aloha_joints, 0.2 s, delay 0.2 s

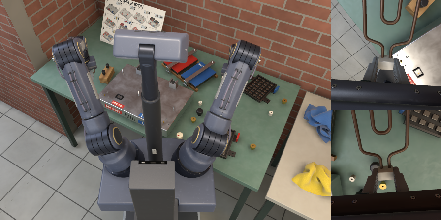R joints 9 39 -12 84 -15 52 10, 512 -366 949, 0 0 -100, -34 -94 0, 29. L joints 4 34 -18 83 -11 57 7, 511 364 999, 1 0 -100, 34 -94 0, 29. Torso joints 580. Base. Camera -548 -56 2096, 61 2 -79, 1 -100 -1
[0.064, 0.600, -0.309, 1.452, -0.188, 1.001, 0.130, 0.26, 0.153, 0.681, -0.217, 1.474, -0.256, 0.904, 0.180, 0.26, 0.580, 0.000, 0.000, 0.000]

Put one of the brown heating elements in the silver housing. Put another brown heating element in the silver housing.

[0.065, 0.602, -0.308, 1.450, -0.188, 1.002, 0.128, 0.00, 0.150, 0.679, -0.218, 1.476, -0.258, 0.902, 0.183, 0.00, 0.580, -0.013, -0.050, 0.104]
